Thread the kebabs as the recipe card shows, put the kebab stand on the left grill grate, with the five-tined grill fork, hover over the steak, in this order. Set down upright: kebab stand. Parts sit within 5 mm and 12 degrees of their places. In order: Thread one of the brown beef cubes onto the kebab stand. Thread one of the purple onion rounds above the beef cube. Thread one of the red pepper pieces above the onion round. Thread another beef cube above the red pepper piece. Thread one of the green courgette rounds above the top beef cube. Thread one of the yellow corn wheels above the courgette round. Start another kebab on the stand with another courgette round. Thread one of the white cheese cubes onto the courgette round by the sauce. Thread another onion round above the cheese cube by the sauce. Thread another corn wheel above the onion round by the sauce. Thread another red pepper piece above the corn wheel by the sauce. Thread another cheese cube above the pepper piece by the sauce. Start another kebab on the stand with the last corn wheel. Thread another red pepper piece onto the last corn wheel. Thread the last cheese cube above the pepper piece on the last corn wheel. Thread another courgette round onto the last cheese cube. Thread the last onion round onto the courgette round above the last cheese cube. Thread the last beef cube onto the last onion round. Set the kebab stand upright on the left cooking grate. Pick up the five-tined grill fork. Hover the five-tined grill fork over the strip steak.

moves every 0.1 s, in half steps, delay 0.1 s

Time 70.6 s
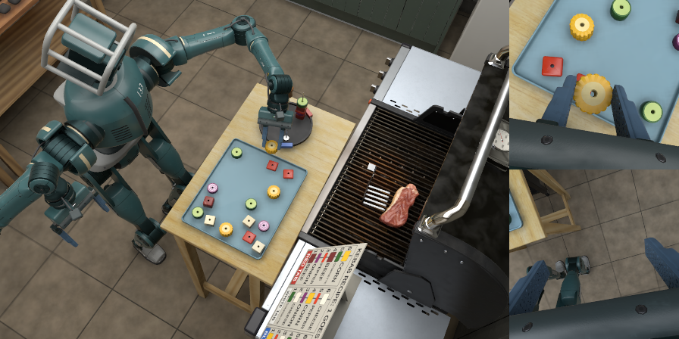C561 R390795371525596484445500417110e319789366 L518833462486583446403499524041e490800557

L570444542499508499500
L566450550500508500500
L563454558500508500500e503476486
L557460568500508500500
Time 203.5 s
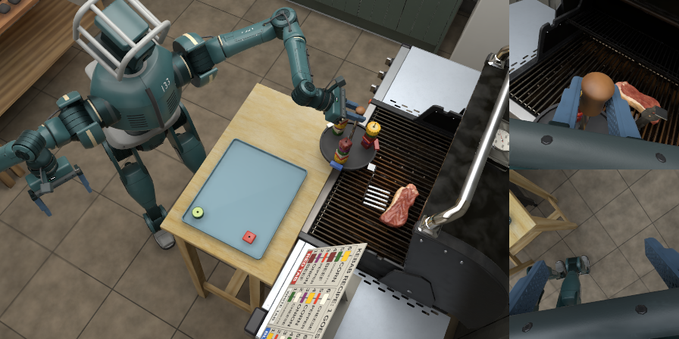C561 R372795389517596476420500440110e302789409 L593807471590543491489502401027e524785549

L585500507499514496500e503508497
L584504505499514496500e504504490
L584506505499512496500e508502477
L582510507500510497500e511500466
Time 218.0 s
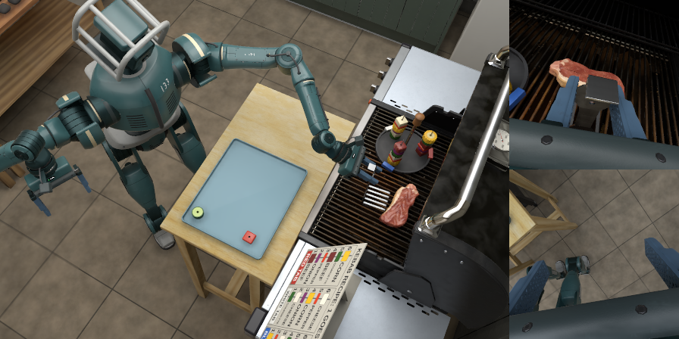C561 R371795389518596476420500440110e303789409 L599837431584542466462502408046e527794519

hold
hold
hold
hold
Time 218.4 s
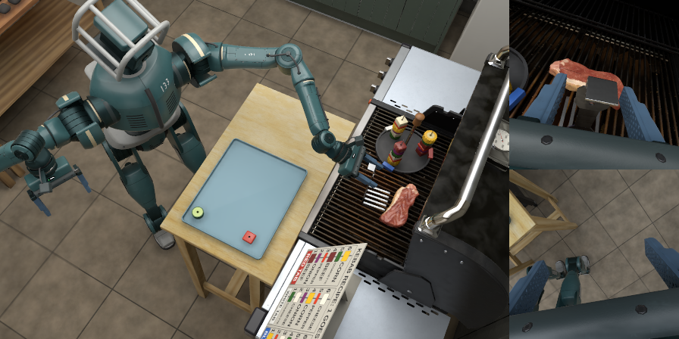C561 R371795389518596476420500440110e303789409 L599837431584542466462502408061e527794519

L494496503
L482490507
L468484513
L455478518
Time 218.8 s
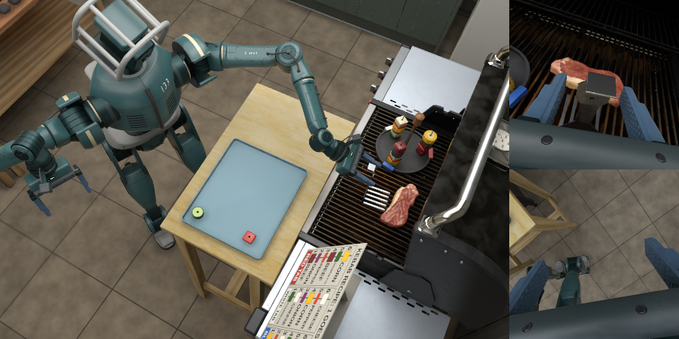C561 R371795389518596476420500440110e303789409 L594835434584542466462502408061e528793522

L447464521
L441448524e497474538
L442442522e495474534
L448448519e495480528
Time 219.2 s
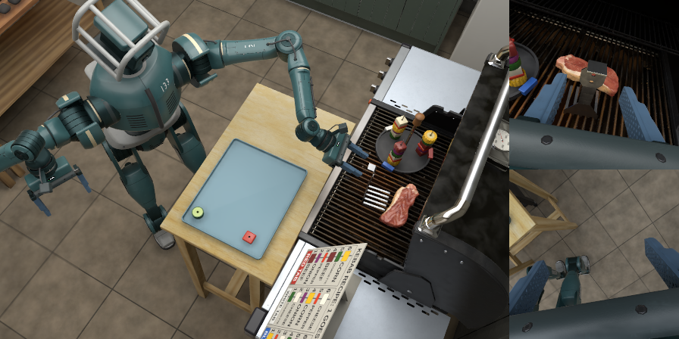C561 R371795389518596476420500440110e303789409 L582825438584542466462502408061e527788531

L461460515e495482520
L473470510e496488516
L485484505
L493494502
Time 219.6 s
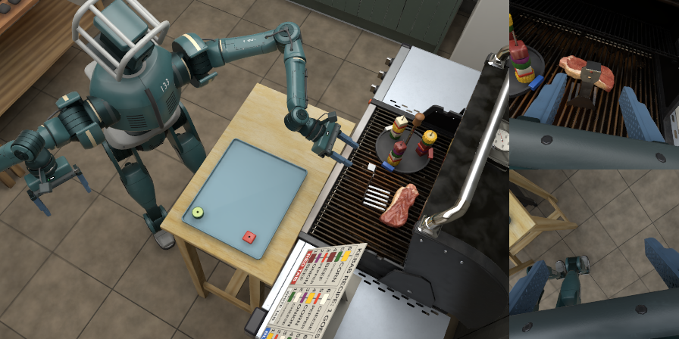C561 R371795389518596476420500440110e303789409 L576818441584542466462502408061e526786535

L499498501
hold
hold
hold
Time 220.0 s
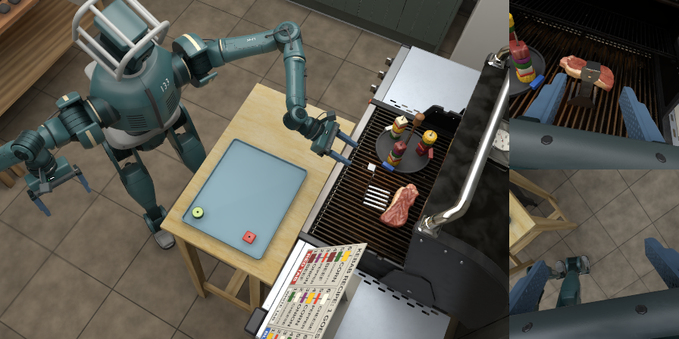C561 R371795389518596476420500440110e303789409 L576818441584542466462502408061e526785535

hold
hold
hold
hold
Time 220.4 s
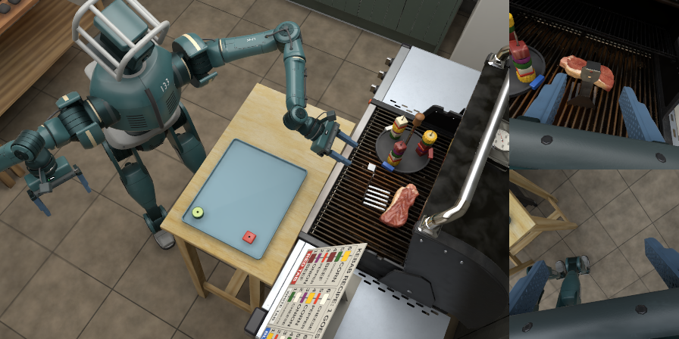C561 R371795389518596476420500440110e303789409 L576818441584542466462502408061e526786535

hold
hold
hold
hold
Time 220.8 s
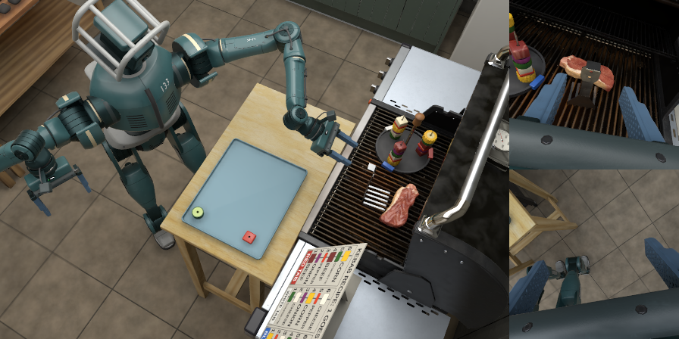C561 R371795389518596476420500440110e303789409 L576818441584542466462502408061e526786535

done
